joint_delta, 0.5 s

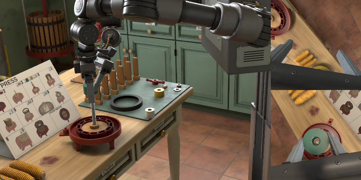R joints 94 29 -106 108 -50 -26 -48, 598 -110 250, 49 29 -82, 50 -87 0, 56. L joints 110 14 -113 80 -75 23 155, 594 151 331, 0 0 -100, 0 100 0, 110. Torso joints 849. Base. Camera 573 1552 916, -8 -92 -39, -99 12 -6

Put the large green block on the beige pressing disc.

R491493482495519484492490
